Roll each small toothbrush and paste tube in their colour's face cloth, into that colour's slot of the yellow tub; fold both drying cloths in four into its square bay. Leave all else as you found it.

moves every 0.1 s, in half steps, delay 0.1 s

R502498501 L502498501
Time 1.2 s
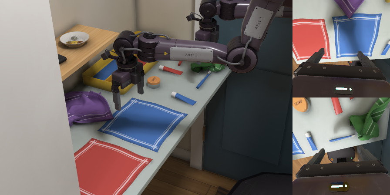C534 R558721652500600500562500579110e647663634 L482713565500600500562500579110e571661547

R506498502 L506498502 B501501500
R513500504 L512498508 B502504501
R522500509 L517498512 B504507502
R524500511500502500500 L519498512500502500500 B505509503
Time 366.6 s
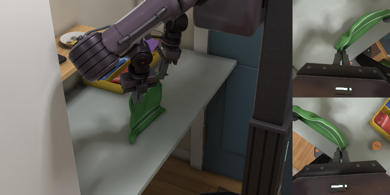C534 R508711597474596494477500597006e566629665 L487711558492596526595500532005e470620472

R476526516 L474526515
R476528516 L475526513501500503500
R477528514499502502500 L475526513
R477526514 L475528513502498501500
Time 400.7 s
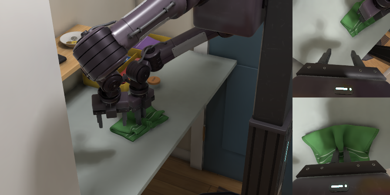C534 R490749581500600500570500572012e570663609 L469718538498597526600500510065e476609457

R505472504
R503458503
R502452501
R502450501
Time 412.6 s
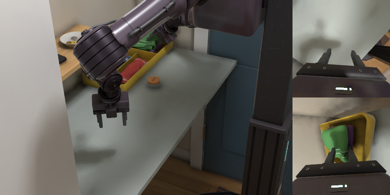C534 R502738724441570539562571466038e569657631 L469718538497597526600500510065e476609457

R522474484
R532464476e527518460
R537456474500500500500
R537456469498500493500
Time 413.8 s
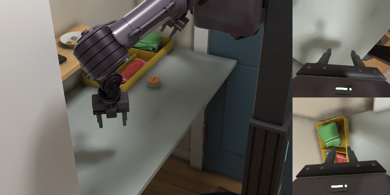C534 R520717704467586538577548457038e584664605 L469718538498597526600500510065e476609457

R503498497499500497500
hold
hold
hold
hold
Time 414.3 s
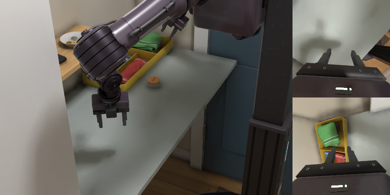C534 R520717703468587538577547457038e584664606 L469718538497597526600500510065e476609457

R504498501
hold
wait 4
R502498501e499508502 Le495500503
Re499514502
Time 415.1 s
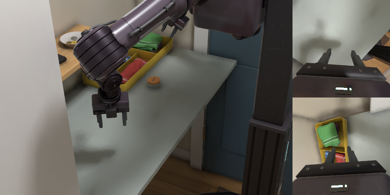C534 R520717704468587538577547457038e584665606 L469718538497597526600500510065e476609457

Re497516501 Le501508498
Re496518501 Le501512496
Re496522501 Le502514494
R503498499e496526501 L502496501e502516494
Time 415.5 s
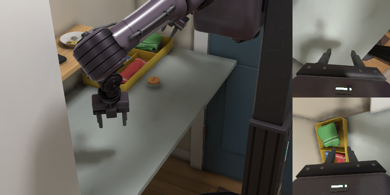C534 R520717704468587538577547457038e584669605 L469718538497597526600500510065e476611456

Re494530500 Le502516494
Re492532500 Le502520494
Re491534501 Le504522493
Re491536501 Le504524493
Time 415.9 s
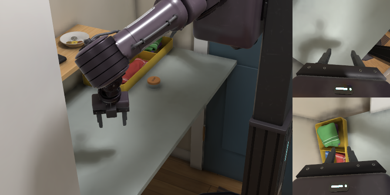C534 R520717704468587538577547457038e582676605 L469717538497597526600500510065e477615454

Re489538503 Le502524492
Re487540502 Le502526492
Re484540504 Le504528493
Re484540504 Le504528495
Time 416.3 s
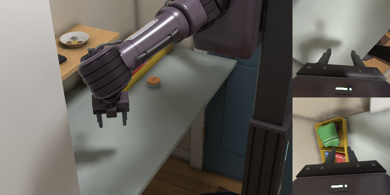C534 R520717704468587538577547457038e579685605 L469717538497597526599500510065e478621452

R502498501e486540506 Le504528495
Re483540507 Le504530495
Re483540507 Le503530497
Re483538507 Le501530496
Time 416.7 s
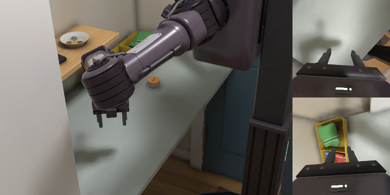C534 R520717704468587538577547457038e575693605 L469717538497597526600500510065e480627450

Re483538507 Le501530496
Re482538509 Le501532498
Re482538511 Le501532498
Re482538511 Le501532498
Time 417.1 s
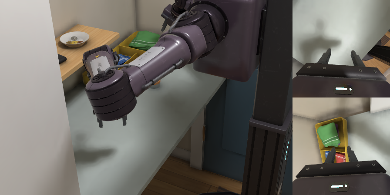C534 R520716704468587538577547457038e571702606 L469717538497597526600500510065e480633449

Re481538513 Le501534498
Re481536513 Le500534500
Re483534514 L502500501e500534500
Re483534514 Le497532501
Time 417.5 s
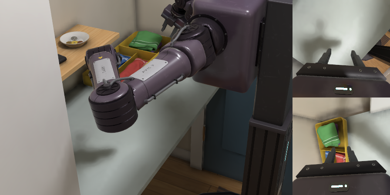C534 R520716704468587538577547457038e567710609 L469717538497597526600500510065e481641449

R502500501e485530514 Le497528501
Re488526513 Le497524501
Re491520510 Le497520501
Re493516508 Le497516501
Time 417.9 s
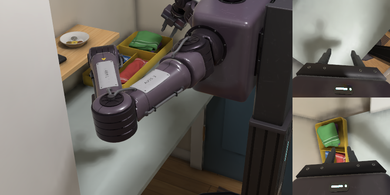C534 R520717704468587538577547457038e564716611 L469717539497597526599500510065e481646448

L503502499
Re496510505 Le497512501
hold
hold
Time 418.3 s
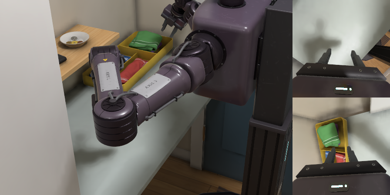C534 R520717704468587538577547457038e563718612 L469718538498597526600500510065e481648448

hold
hold
R490504518497500495519
R477506539493500487500
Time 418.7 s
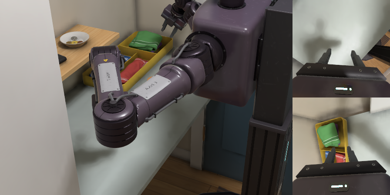C534 R519717705469588537578545457038e563717615 L469718538497597526600500510065e481648448

R470506558491500481500
R465506567491500476500
R461506572489500476500
R461506572488502477500
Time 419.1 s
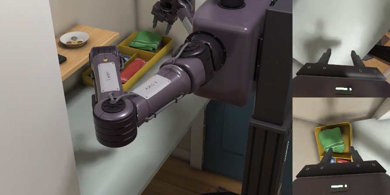C534 R511719719486594530584528454057e562710637 L469718538497597526600500510065e481648448

R460508569490502478500
R461512565491500476500
R468524557491500481500
R473534546492500485500
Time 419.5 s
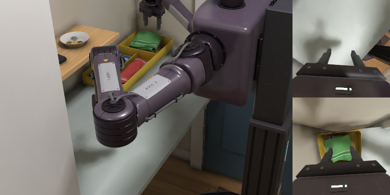C534 R503722734503598522587508451057e556694655 L469718538497597526600500510065e481648448

R480532531495498490500
R486524519497498495500
R492514506
hold
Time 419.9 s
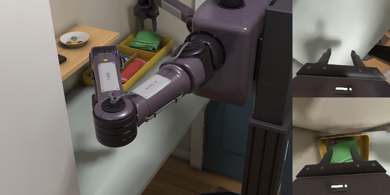C534 R500728739509598519587501451057e552685660 L469718539497597526600500510065e481648448

hold
hold
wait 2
R499498496
hold
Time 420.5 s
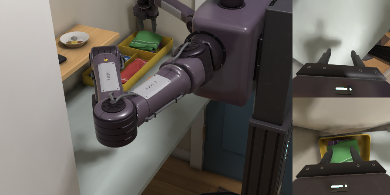C534 R499728739508598519588502452057e552685660 L469718538497597526600500510065e481648448

hold
hold
R501504496
R500512494
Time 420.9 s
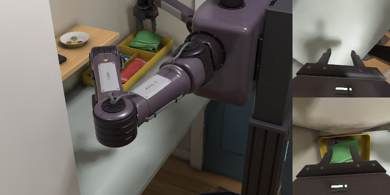C534 R499729739508598519587502452057e552685659 L469718538497597526600500510065e481648448

R500518492
R500520494
R499522496
R501524496
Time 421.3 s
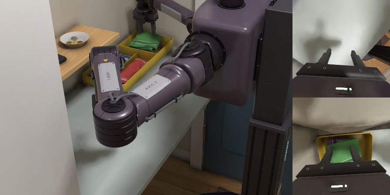C534 R499734738508598519588502452057e553687659 L469718538497597526600500510065e481648448

R503526497
R503524499
R503522499
R501518498
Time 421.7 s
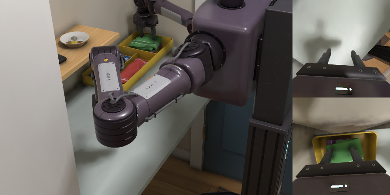C534 R499739738508598519588502452056e553687658 L469718538497597526600500510065e481648448

R503516497
R503512497
hold
R503506499
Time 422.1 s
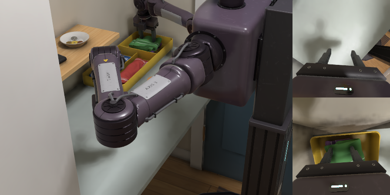C534 R499741738508598519587502452056e553687658 L469718538497597526600500510065e481648448

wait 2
R503504497 L502498501
R503502497
R503496497
R503486497
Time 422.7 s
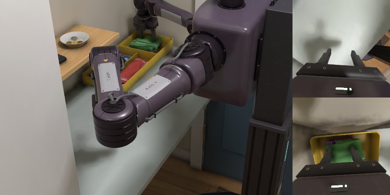C534 R499741738508598519587502452056e553687658 L469718538497597526600500510065e481648448

R501474496
R501464496
R501458496500500500497
R502458494500500500496
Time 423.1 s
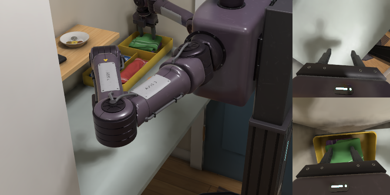C534 R499735737508598519588502452057e553687658 L469718539497597526600500510065e481648448

R503460490500500500490
R502464486
R502466486500500500509
R502468488
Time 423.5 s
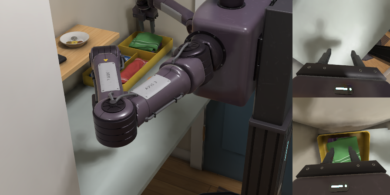C534 R499727735508598519588502452047e553688657 L469718539497597526600500510065e481648448

R502476492
R502484494
R501490496
hold
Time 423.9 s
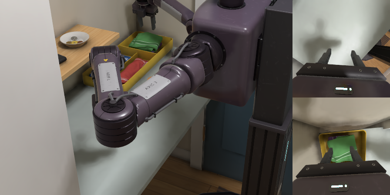C534 R499722734508598519588502452056e552688657 L469718539497597526600500510065e481648448

hold
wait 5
R504498499
hold
hold
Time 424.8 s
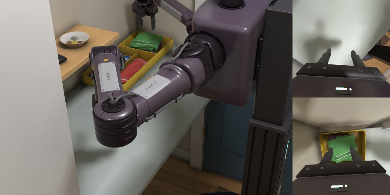C534 R499722734508598519588502452056e552688657 L469718539497597526600500510065e481648448

hold
R499504491500500500460
R495510482500500500460
R491516474500500500460
R489518469
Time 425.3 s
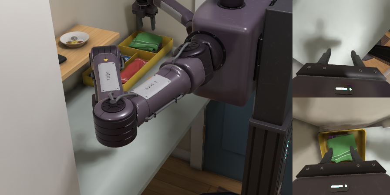C534 R498724732508598519588502452047e553691655 L469718539497597526600500510065e481648448

R489518469500500500460
R489520469
R489522469
R492524472
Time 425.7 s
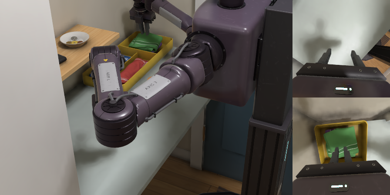C534 R495729725508598519588502452013e553695652 L469718538497597526600500510065e481648448

R494528479
R496532486
R498532493
R501530498
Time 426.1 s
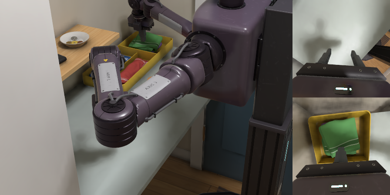C534 R493735721508598519588502452000e554697650 L469718538497597526600500510065e481648448

R503524499
R503516499
hold
hold
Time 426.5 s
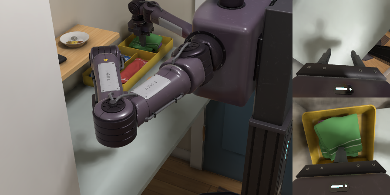C534 R493740721508598519588502452000e554698649 L469718538497597526600500510065e481648448

hold
R499500502
R496500505
R493500508
R491500508
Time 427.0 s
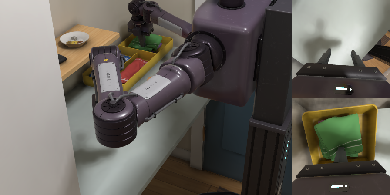C534 R492740722509598519588502452000e553696650 L469718538497597526600500510065e481648448

R489498509
R489498509
R491500510
R491500508
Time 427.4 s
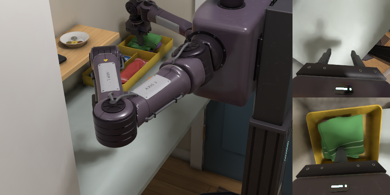C534 R490740724509598519588502452000e550693652 L469718538497597526600500510065e481648448

R494500506
R497500503
hold
hold
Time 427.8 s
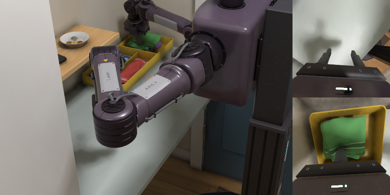C534 R488740725509598519588502452000e549691653 L469718538497597526600500510065e481648448

hold
R500500500
R501490498
R503474499
R503456497
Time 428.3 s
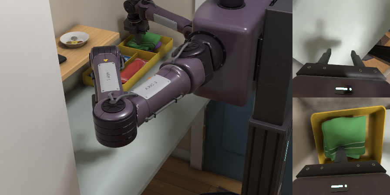C534 R488738725508598519588502452000e549691653 L469718538498597526600500510065e481648448

R504442495
R508438488501500503500
R517440480503500505500
R518458483
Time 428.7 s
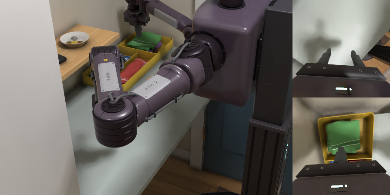C534 R490725723506598520588504452000e551693652 L469718538498597526600500510065e481648448

R511482491
R505496497
hold
hold
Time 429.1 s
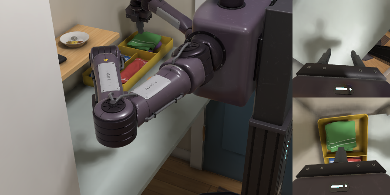C534 R491723722506598520588504452000e551694651 L469718539498597526600500510065e481648448

R519492481502500507540
R537484461504500514540e523554459
R545482455505500516540
R545484455505500516540
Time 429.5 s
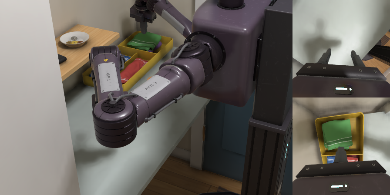C534 R497720716498597523587513452000e556704644 L469718538497597526600500510065e481649448

R543486455506500514540
R543486457506500514540
R543486457505500516540
R543486455504498516540
